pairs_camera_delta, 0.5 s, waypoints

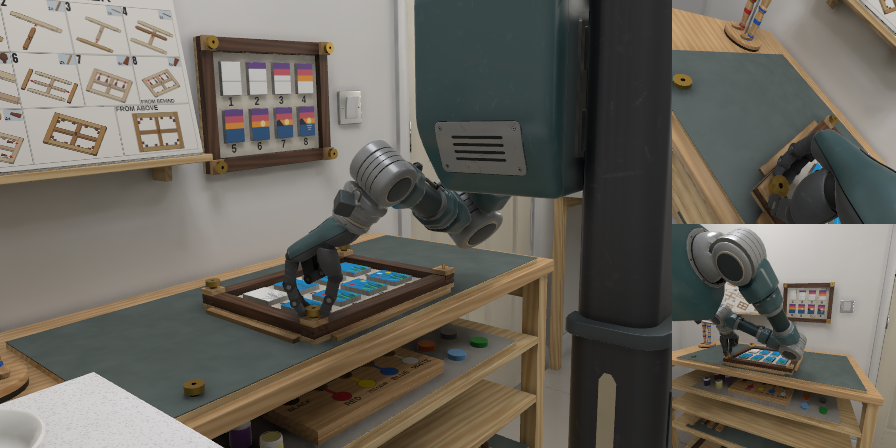R -32 121 915, 3 98 19, -93 -4 37, 18, tips 15 30 124, 24 63 126, 6 63 125, -10 43 56, -22 42 51. Base. Camera 357, -4 -98 -19

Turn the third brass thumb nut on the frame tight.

position x=+0 y=+0 z=+0 rotation rx=+0.2 ry=-6.5 rz=-1.5 grip=-13 thumb thumb_x=+0 thumb_y=+1 thumb_z=+0 index index_x=+0 index_y=+0 index_z=+0 middle middle_x=+0 middle_y=+0 middle_z=+0 ring ring_x=+0 ring_y=+0 ring_z=+0 little little_x=+1 little_y=-1 little_z=+1 | base forward=+0 left=+0 turn_left=+0.0
